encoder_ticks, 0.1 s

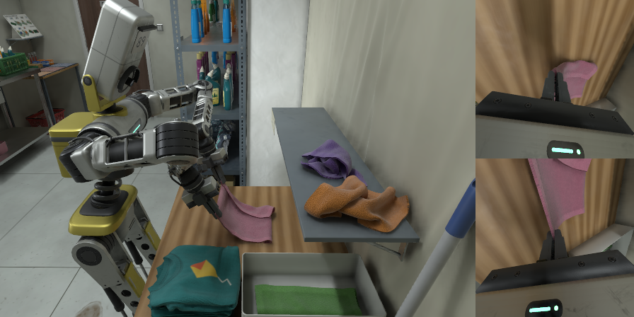R joints 112 22 -130 135 -129 67 34, 368 -92 937, 50 0 -86, 86 1 50, 3. L joints 94 46 -111 135 -124 71 170, 368 122 938, 37 -11 -92, 88 -27 39, 4. Torso joints 444. Base. Camera 462 -931 1559, -3 89 -45, 100 3 -1
3317,2297,570,3581,584,2813,2430,3,3119,2567,787,3584,634,2850,3988,4,444,0,0,2048

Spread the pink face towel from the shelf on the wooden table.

3327,2298,575,3587,597,2817,2426,0,3130,2568,790,3589,649,2859,3989,2,438,0,0,2048
